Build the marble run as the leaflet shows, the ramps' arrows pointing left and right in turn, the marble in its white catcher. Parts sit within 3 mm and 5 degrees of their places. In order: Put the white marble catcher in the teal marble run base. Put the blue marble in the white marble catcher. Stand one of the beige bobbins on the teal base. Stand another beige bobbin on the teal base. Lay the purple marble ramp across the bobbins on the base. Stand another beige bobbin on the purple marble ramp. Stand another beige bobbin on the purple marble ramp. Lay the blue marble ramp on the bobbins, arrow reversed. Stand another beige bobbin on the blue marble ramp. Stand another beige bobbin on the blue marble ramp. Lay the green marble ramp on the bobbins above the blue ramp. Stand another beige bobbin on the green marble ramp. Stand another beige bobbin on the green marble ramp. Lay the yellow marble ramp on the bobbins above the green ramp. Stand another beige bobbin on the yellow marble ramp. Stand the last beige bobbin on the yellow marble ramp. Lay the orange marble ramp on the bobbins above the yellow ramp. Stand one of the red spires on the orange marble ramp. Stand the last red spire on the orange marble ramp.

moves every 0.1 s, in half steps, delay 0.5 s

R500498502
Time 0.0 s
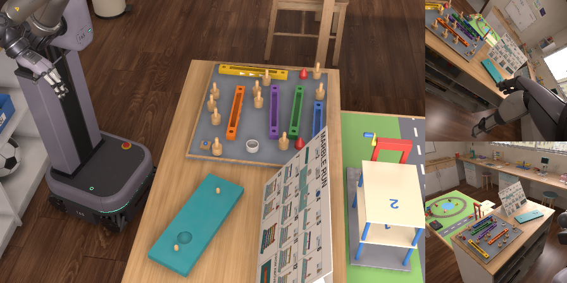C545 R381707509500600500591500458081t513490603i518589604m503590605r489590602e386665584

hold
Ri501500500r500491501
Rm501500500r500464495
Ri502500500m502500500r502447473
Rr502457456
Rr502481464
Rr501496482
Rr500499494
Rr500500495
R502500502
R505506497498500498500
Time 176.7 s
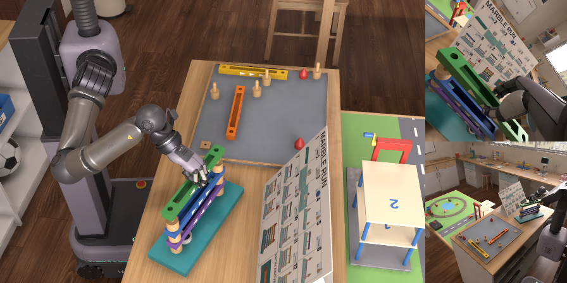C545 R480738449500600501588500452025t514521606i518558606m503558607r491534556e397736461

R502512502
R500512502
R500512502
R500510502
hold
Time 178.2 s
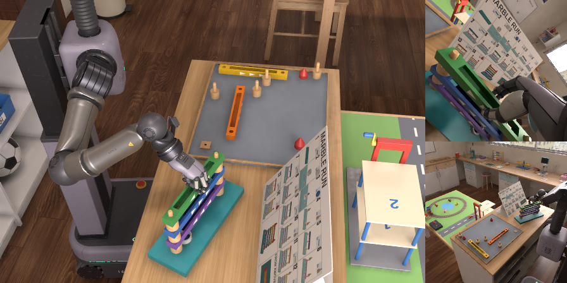C545 R480744449500600501588500452028t514518606i518559606m503559607r491534556e395739462

R510446528500498500500t499498500i501502500
R517440555500496500500t499500500
R529450596498492500500i501499500m501499500
R541468626498488500500
R548484645500486502500
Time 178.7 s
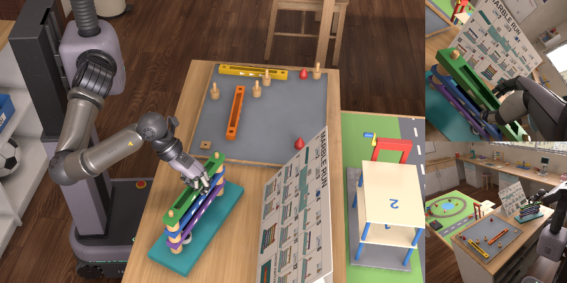C545 R480741450500600501588500452044t513511605i519568606m504568606r491534556e396738461

R549492652500486502500
R546498655500486500500
R542500655500486500500
R538506656502486500500
R532512657502486500500
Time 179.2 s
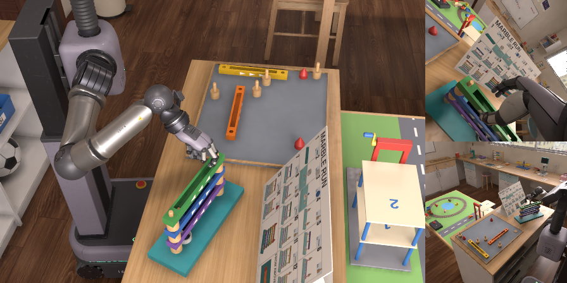C545 R486732469500600500591499458044t512511605i520567606m505567606r491534556e404728459

R523518660502486498500
R517522659500486498500
R509528657500486500500
R501532656502486500500
R493538657502486500500
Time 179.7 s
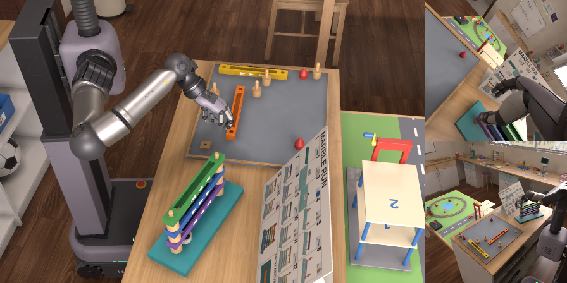C545 R495733503500600500595500467043t512511605i520567606m505567606r491534556e419709461

R488542654502486500500e593450592
R484546653500486500500e593462602
R480548651500486500500e590474612
R478550650500486498500e582480620
R477552646502488498500e575492627
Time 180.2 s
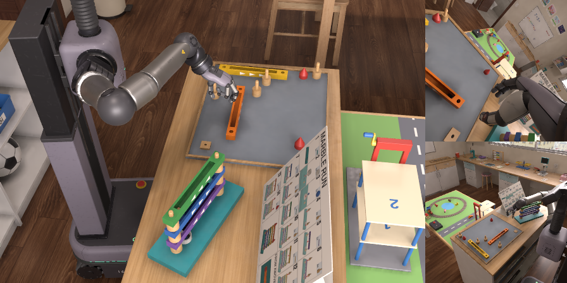C545 R497739537500600500597500477043t512511605i520567606m505567606r491534556e438691475

R477556632502488500500e564504622
R480560610502490500500e552514607
R486560577e538522579
R493558545500496500500
R497544522
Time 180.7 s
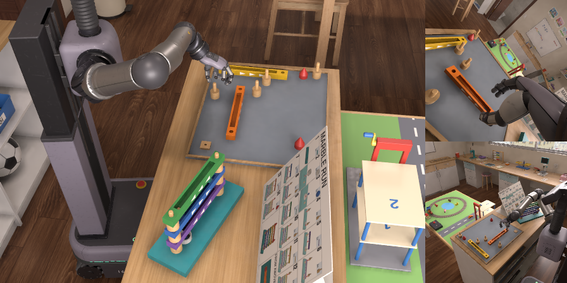C545 R493750569500600499599500487043t512511605i520567606m505567606r491534556e457685500

R497528508
R498512502
hold
hold
hold
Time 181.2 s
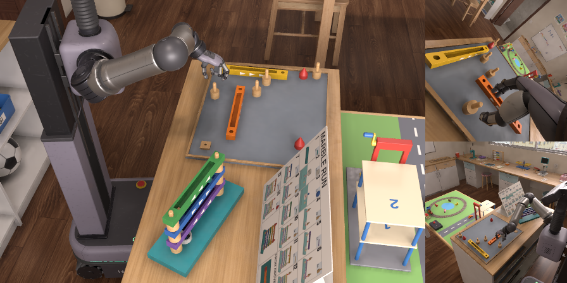C545 R491763585500600499600500492043t512511605i520567606m505567606r491534556e465689517

hold
hold
R498500500
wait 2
R498516502
R500532502
R500552502
R500560500e516534513
R498556502e517534511
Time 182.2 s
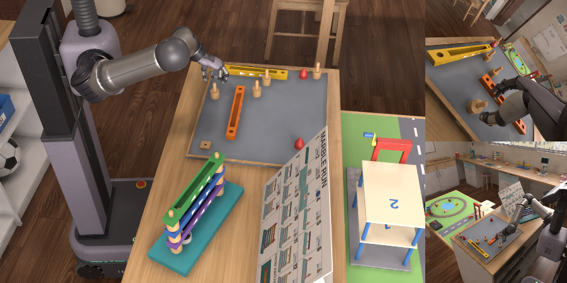C545 R490764585500600500600500492043t512511605i520567606m505567606r491534556e466690518

R498544502
R500524502
hold
R500502500
hold
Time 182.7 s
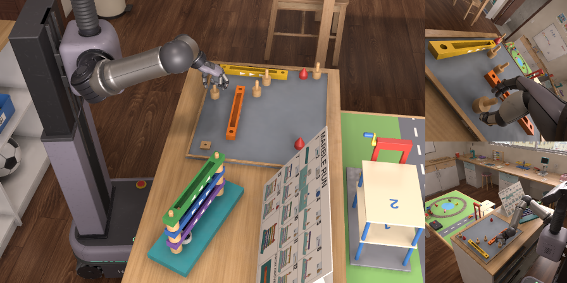C545 R490774585500600499600500492043t512511605i520567606m505567606r491534556e469695520

hold
Rt502512500i498491500m498491500
hold
Rt501510500i498491500m499491500
Ri499494499
Rt501507499i499490498m500495499
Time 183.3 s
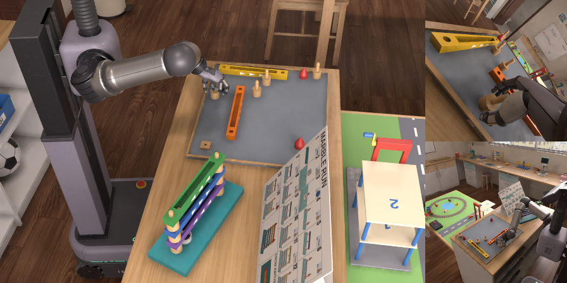C545 R490778585500600500600500492043t512511605i520567606m505567606r491534556e469697521

Rt501511497m500494498
Rt501514497m499493498
Rt501516496m500493497
Rt501518495m500493497
Rt500520495
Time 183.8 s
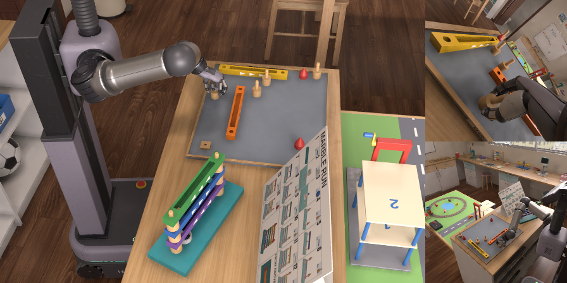C545 R490778585500600500600500492027t514519605i518559606m504557606r491534556e469697521

hold
hold
R498482502
R498462502
R498432502
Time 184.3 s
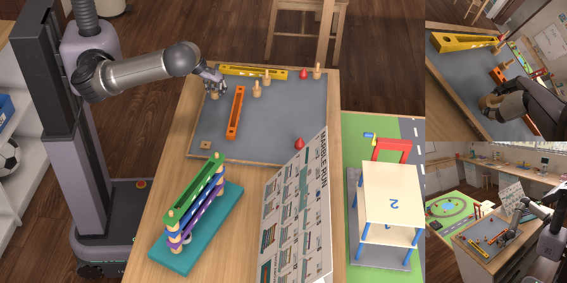C545 R490778585500600500600500492025t514520605i517559606m503556605r491534556e469697521

R498410498
R500400490e471454463
R500402474e468460448
R502410439500502500500e458468420
R503416403500504500500e442474392
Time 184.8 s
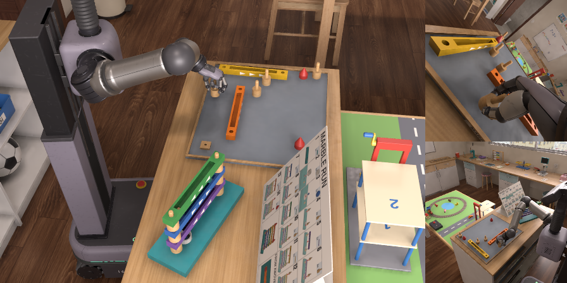C545 R490772585500600500600500492025t514521605i517559606m502556605r491534556e468694520

R502426375500506500500e428488369
R502434359500508500500e417506361
R503440353500508500500e408522364
R505440353500508500500e401536373
R503442353500508500500e397548386
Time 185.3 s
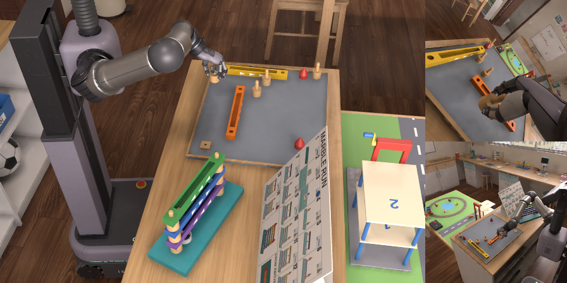C545 R491752576500600500600500491025t514521605i517559606m502556605r491534556e460685506

R501444352498508500500e396562400
R498446350498508500500
R494450349498508500500
R490454348
R484460348498506502500
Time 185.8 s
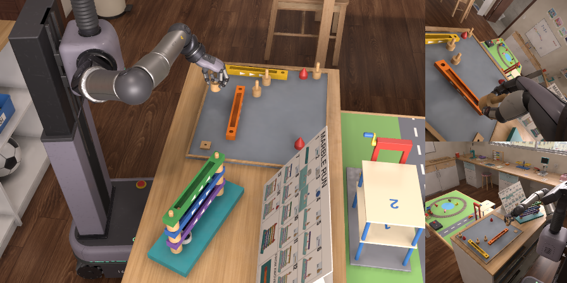C545 R492738545500600501599500486025t514521605i517559606m502556605r491534556e440690477

R478464347500508502500
R474468346500508502500
R468474347498508500500
R464478346498508500500
R458482347498510500500
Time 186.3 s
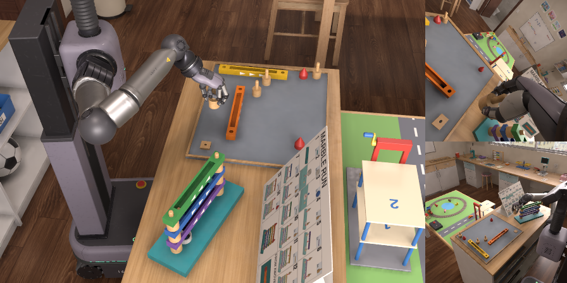C545 R491728511501600500598500481025t514521605i517559606m502556605r491534556e419707462

R453486349e459550502
R449492348498508502500e459542504
R447494350498508502500
R445494351498510500500
R446496356498510500500
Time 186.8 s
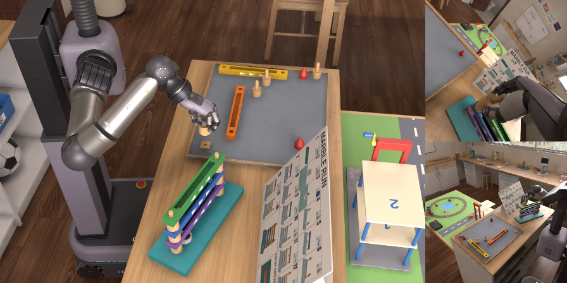C545 R484722478500600501597500475025t514521605i517559606m502556605r491534556e407724459

R452500369498508500500
R459504386498506502500
R471512414
R479518440498504502500
R489526468
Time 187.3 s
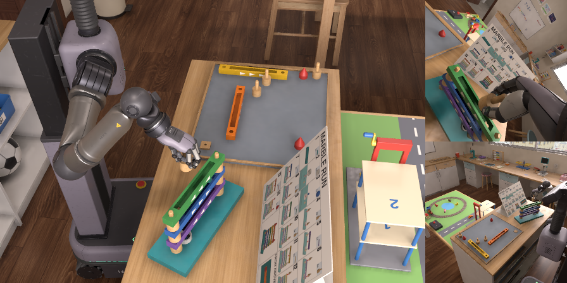C545 R473721445501600501595500469025t514521605i517559606m502556605r491534556e400731460

R494528485498502500500
R499522496
hold
hold
hold
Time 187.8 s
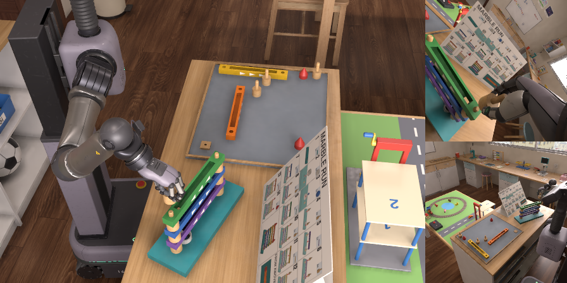C545 R466725426500600501594500466025t514521605i517559606m502556605r491534556e399732460

hold
hold
R501498504
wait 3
R501508504
R503518507502500498500
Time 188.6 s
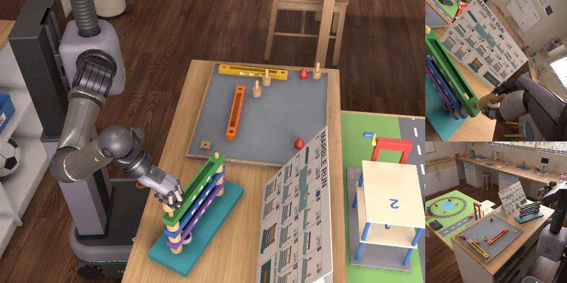C545 R466728425500600500594500466025t514521605i517559606m502556605r491534556e398734460

R503520507
R501516504
hold
hold
hold
hold
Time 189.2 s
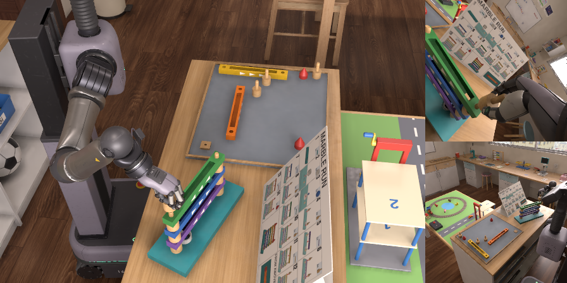C545 R466730426501600501594500466025t514521605i517559606m502556605r491534556e397736461

R500500502
R498504500
R498506500
R498510500
R500512502
R502512502
R502512502
